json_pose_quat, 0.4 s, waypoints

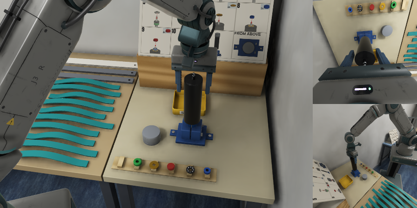R 392 -478 195, 0 -1 -100, 41 91 0, 66. Base. Camera -243 -248 762, 72 -14 -68, -24 -97 -5
{"arm": {"position": [0.392, -0.478, 0.195], "rotation": [0.001, 0.208, 0.978, -0.002], "gripper": 0.066}, "base": [0.000, 0.000, 0.000]}

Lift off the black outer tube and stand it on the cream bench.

{"arm": {"position": [0.392, -0.477, 0.189], "rotation": [0.002, 0.207, 0.978, -0.005]}}
